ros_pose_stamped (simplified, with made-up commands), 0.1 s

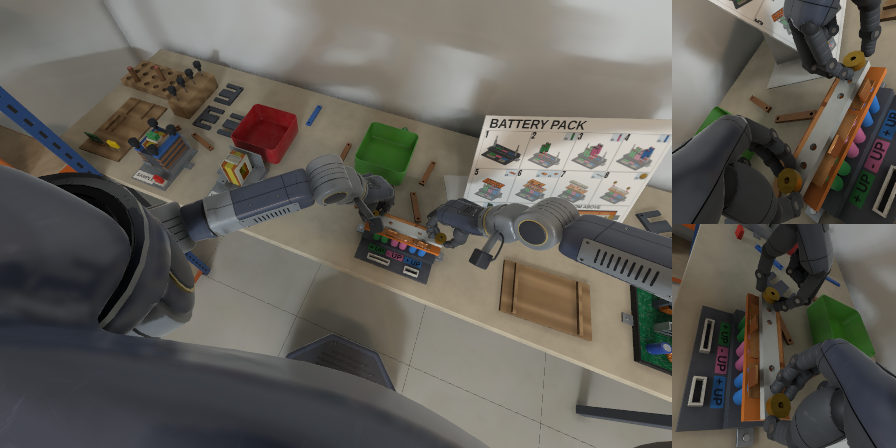R 450 -93 949, -1 -1 -100, 47 88 -1, 21, tips 16 27 125, 24 63 125, 6 64 125, -10 40 66, -22 39 60. L 453 70 948, 0 -1 -100, -84 54 0, 23, tips 15 -27 124, 24 -66 125, 6 -65 125, -10 -40 66, -21 -39 59. Base. Head 22 62. Camera 94 24 1558, 43 17 -88, 37 -93 0
right_pose: {position: {x: 0.4500, y: -0.0932, z: 0.9489}, orientation: {x: -0.242, y: -0.970, z: 0.005, w: 0.003}}
right_gripper: {position: 0.0215}
right_thumb: {thumb_x: 0.0157, thumb_y: 0.0273, thumb_z: 0.1247}
right_index: {index_x: 0.0238, index_y: 0.0633, index_z: 0.1254}
right_middle: {middle_x: 0.0064, middle_y: 0.0644, middle_z: 0.1248}
right_ring: {ring_x: -0.0103, ring_y: 0.0403, ring_z: 0.0663}
right_little: {little_x: -0.0217, little_y: 0.0389, little_z: 0.0599}
left_pose: {position: {x: 0.4530, y: 0.0703, z: 0.9476}, orientation: {x: 0.478, y: -0.879, z: 0.003, w: 0.001}}
left_gripper: {position: 0.0231}
left_thumb: {thumb_x: 0.0149, thumb_y: -0.0270, thumb_z: 0.1242}
left_index: {index_x: 0.0241, index_y: -0.0656, index_z: 0.1251}
left_middle: {middle_x: 0.0063, middle_y: -0.0645, middle_z: 0.1253}
left_ring: {ring_x: -0.0103, ring_y: -0.0401, ring_z: 0.0656}
left_little: {little_x: -0.0213, little_y: -0.0388, little_z: 0.0593}
base: {forward: 0.0000, left: 0.0000, turn_left: 0.000}
head: {pan: 0.380, tilt: 1.082}

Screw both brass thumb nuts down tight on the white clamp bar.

right_pose: {position: {x: 0.4495, y: -0.0931, z: 0.9492}, orientation: {x: -0.225, y: -0.974, z: 0.002, w: 0.005}}
right_gripper: {position: 0.0182}
right_thumb: {thumb_x: 0.0151, thumb_y: 0.0265, thumb_z: 0.1244}
right_index: {index_x: 0.0238, index_y: 0.0583, index_z: 0.1254}
right_middle: {middle_x: 0.0065, middle_y: 0.0604, middle_z: 0.1258}
right_ring: {ring_x: -0.0104, ring_y: 0.0404, ring_z: 0.0664}
right_little: {little_x: -0.0215, little_y: 0.0389, little_z: 0.0600}
left_pose: {position: {x: 0.4530, y: 0.0698, z: 0.9481}, orientation: {x: 0.495, y: -0.869, z: 0.002, w: 0.002}}
left_gripper: {position: 0.0204}
left_thumb: {thumb_x: 0.0152, thumb_y: -0.0258, thumb_z: 0.1241}
left_index: {index_x: 0.0241, index_y: -0.0616, index_z: 0.1251}
left_middle: {middle_x: 0.0063, middle_y: -0.0595, middle_z: 0.1253}
left_ring: {ring_x: -0.0104, ring_y: -0.0401, ring_z: 0.0658}
left_little: {little_x: -0.0214, little_y: -0.0393, little_z: 0.0588}
base: {forward: 0.0002, left: 0.0000, turn_left: 0.000}
head: {pan: 0.381, tilt: 1.082}
